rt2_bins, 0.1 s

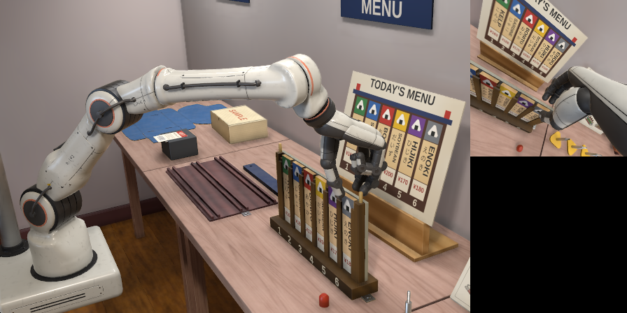R 641 -455 232, 1 1 -100, 100 -3 1, 28, tips 21 42 176, 33 91 178, 8 93 178, -14 57 87, -31 57 78. Base. Camera 27 -1364 732, 34 87 -36, 92 -39 -8

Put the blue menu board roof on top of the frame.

0 128 129 134 128 128 128 180 128 124 128 128 132 128 128 132 128 128 128 129 128 128 128 128 128 128
